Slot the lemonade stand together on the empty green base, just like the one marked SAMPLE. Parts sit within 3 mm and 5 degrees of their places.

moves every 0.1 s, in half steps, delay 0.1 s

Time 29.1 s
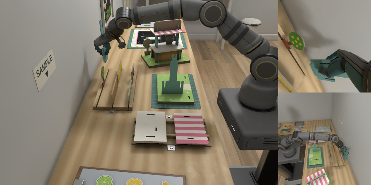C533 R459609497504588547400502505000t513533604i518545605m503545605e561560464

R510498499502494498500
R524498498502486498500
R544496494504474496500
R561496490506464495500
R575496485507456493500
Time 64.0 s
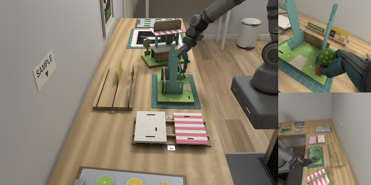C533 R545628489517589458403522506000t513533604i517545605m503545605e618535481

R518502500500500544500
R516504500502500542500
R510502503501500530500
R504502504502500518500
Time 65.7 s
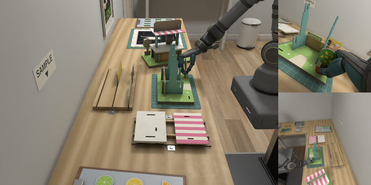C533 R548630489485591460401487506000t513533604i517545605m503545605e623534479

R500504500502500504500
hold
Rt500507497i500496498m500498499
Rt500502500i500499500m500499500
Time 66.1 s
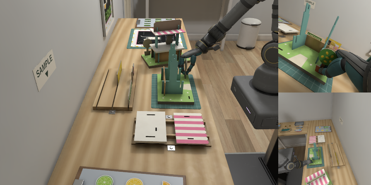C533 R548630489483591462401484506000t513533604i517545605m503545605e623534479

Rt500499500i500501500m500501500
Rt500498500i500501500m500501500
Rt500498500i500502500m500502500
Rt500498500i500502500m500503500
Rt500496500i500504500m500504500
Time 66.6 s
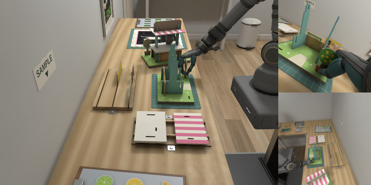C533 R548630489483591462401484506004t513531604i517547605m503547605e623534479

Rm500505500
Ri500503500
Ri500502500
Rt500499500
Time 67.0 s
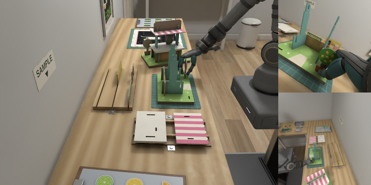C533 R548630489483591462401484506012t513527604i517551605m503552605e623534479

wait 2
R503482508t500496500i501504500m501503500
R508462515
R511440525
R511428531i500501500
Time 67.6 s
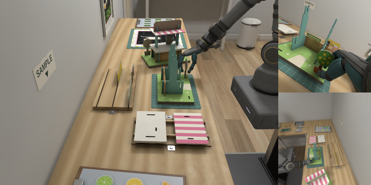C533 R549627491483591462401484506019t512524604i518555605m504555605e624533478

R511420533
R505414532502500500500
R477406514512500497500
R445400495523502494500
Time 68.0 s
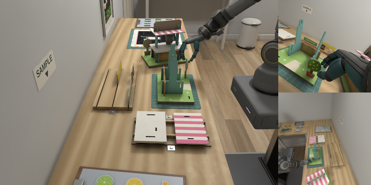C533 R550614496483591462401484506020t512523604i518556605m504555605e630532472

R415400476533502491500
R400402466537502492500
R392408460539502492500
R387418457541504492500
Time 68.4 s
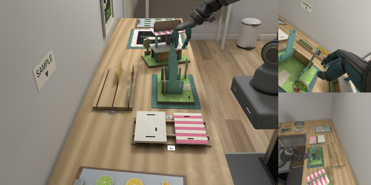C533 R538599493488597479401489504020t512523604i518556605m504555605e634532467

R381444455545504491500
R377474454545504491500
R377516456546504493500
R381552457544504496500
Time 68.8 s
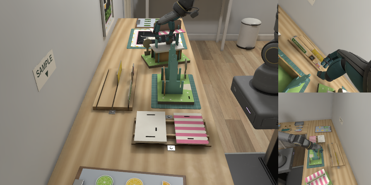C533 R520591487495600503400494504020t512523604i518556605m504555605e626533471

R389580459542504496500e378540544
R396596460540502494500e372552523
R402604463538502494500
R410604467536502494500
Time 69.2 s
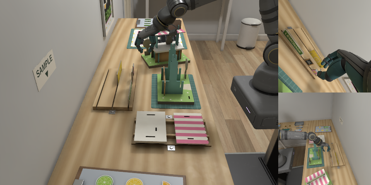C533 R502602481499597525400497504020t512523604i518556605m504555605e608538480

R425590471532502495500
R444572479526502495500
R467546489
hold
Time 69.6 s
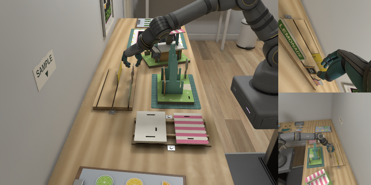C533 R490615477502591541400500505020t512523604i518556605m504555605e590549477

R496508500
hold
hold
hold
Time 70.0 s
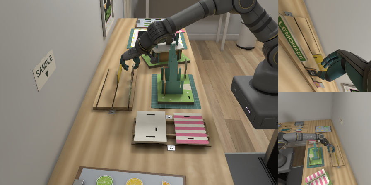C533 R489617477502591542400500505020t512523604i518556605m504555605e587551475

hold
hold
R502498502
hold
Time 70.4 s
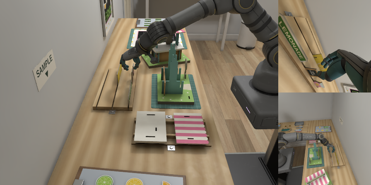C533 R489617477502591542400500505020t512523604i518556605m504555605e587551475

hold
R500500502
hold
hold
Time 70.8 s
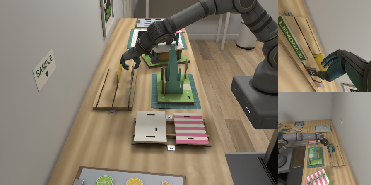C533 R489617477502591542400500505020t512523604i518556605m504555605e587551475

hold
R501510506
R499524512
R500542520
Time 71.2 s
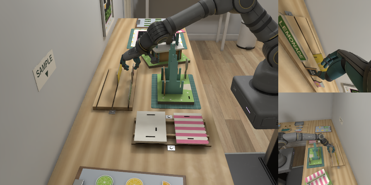C533 R489618478502591542400500505020t512523604i518556605m504555605e587551475

R501554526t500502500i500498500m500497500
R501554526i500499500m500499500
R502546522t501506499i500497499m500498499
R502528516t500500501i500500501m499500500
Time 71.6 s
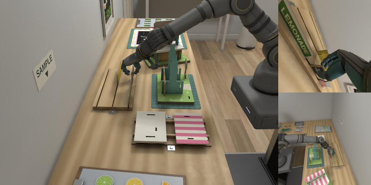C533 R489626481502591542400500505017t513525604i518554605m504554605e586553476

R501514508t500502500i500498500m500499500
Rt500499501i500500501
Rt500502500i500498500m500499500
Rt500506499i500496499m500498500
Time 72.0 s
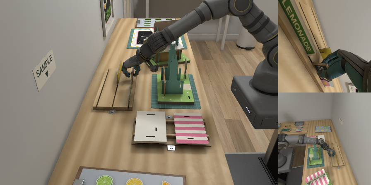C533 R489629483502591542400500505015t513526604i518553605m504553605e585553477

R500500502t500504500i500495500m500496500
Rt500504500i500495500m500496500
Ri500496500m500495500
Rt500503500i500494500m500495500
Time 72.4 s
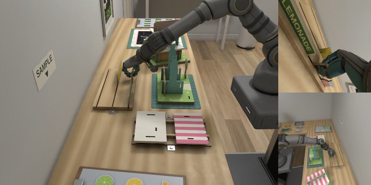C533 R489629483502591542400500505006t513531604i518548606m504549605e585554477

Rt500504500i500495500m500495500
Rt500501500i500495500m500495500
Rt500502499i500498499m500500499
Rt501507498i499496498m500500499
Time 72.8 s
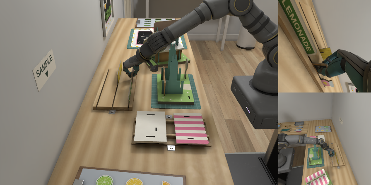C533 R489629483502591542400500505002t513531605i518545606m504545606e585554477

Rt501512495i499494496m500499498
Ri499495497m500498499
Rt501513496i500492497m500496499
Rt501511497
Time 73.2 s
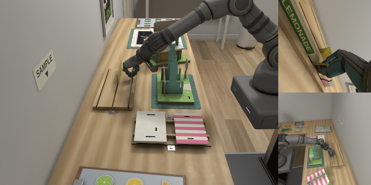C533 R489629483502591542400500505000t513533604i517545606m503545605e585554477

R500502500
R500502502
hold
R500504502
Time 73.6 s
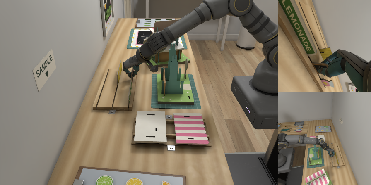C533 R489629483502591542400500505000t513532605i519544606m503545605e585554477

hold
hold
R500500502
R500490502
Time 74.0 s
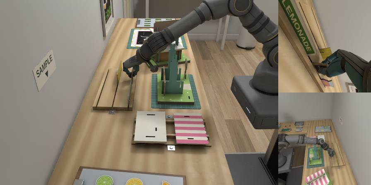C533 R489629483502590542400500505000t513532605i519544606m503545605e585554476

R500480502
R500468502
R500464500
R500472500
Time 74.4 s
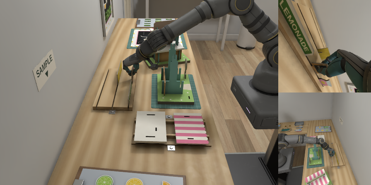C533 R489626483502591542400500505000t513532605i519544606m503545605e586553477

hold
hold
hold
hold
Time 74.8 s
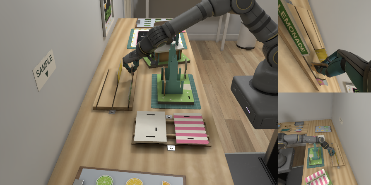C533 R489623483502591542400500505000t513532605i519544606m503545605e587552477

R506482497
R512462495500500498500
R521430490500500496500
R527406485
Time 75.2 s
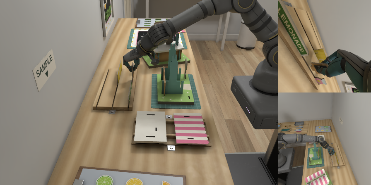C533 R490620482503591542400500505000t513532605i519544606m503545605e588551477

R534386481501500494500t502512496i498491496m500495498
R538376478501500492500
R547374471501500490500e544468496
R559380466501500490500e546470493
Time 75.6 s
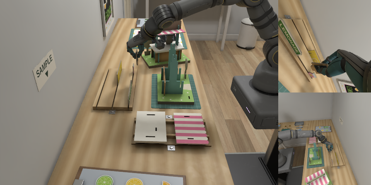C533 R495602479506590543400504505000t513532605i518544606m503544605e594545476

R574394456501500488500
R589412449502502484500
R603436440502502482500
R610454435502502480500
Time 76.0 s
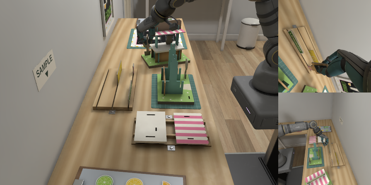C533 R507586472512589543401510505000t513532605i518544606m503544605e602540474

R614468432502500480500
R616474432502500478500
R618484430502500478500
R616498432502502478500
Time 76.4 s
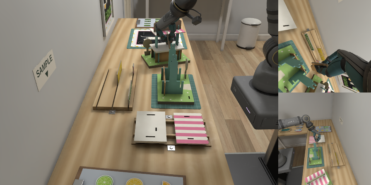C533 R526580460521587544402521506000t513532605i518544606m503544605e613536470

R605532439502502480500
R586568451502502484500
R557604468
R530624483
